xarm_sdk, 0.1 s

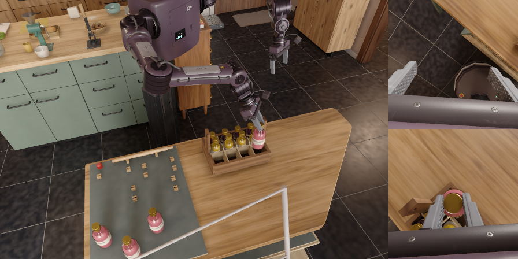R 596 -62 236, 48 14 -86, 29 -96 0, 27. L 474 314 282, 17 -1 -99, -3 -100 0, 110. Base. Camera 947 -859 1070, -48 52 -71, 77 64 -5
right.set_servo_cartesian([595.9, -62.5, 235.6, 179.9, -30.2, 16.8])
right.set_gripper_position(209)
left.set_servo_cartesian([474.1, 314.2, 281.9, -180.0, -9.7, -1.9])
left.set_gripper_position(850)
base.move(0.0, 0.0, 0.0)

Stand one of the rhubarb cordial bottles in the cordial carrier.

right.set_servo_cartesian([597.3, -43.4, 228.8, 179.9, -30.1, 18.8])
right.set_gripper_position(2)
left.set_servo_cartesian([473.8, 314.4, 282.0, -180.0, -9.8, -1.9])
base.move(0.0, 0.1, 0.0)
